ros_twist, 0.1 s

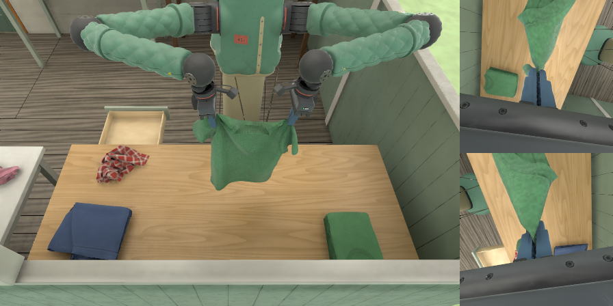R 761 -162 1399, 4 14 -99, 100 -1 4, 3. L 762 91 1408, 4 -14 -99, -100 0 -4, 2. Base. Camera 1387 -121 2116, -57 1 -82, 2 100 1

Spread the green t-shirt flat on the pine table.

right_twist: {linear: {x: 0.207, y: -0.002, z: -0.025}, angular: {x: -0.26, y: -0.27, z: 0.02}}
right_gripper: {position: 0.003}
left_twist: {linear: {x: 0.200, y: 0.002, z: -0.038}, angular: {x: 0.26, y: -0.28, z: 0.08}}
left_gripper: {position: 0.004}
cmd_vel: {linear: {x: 0.000, y: 0.000}, angular: {z: 0.00}}
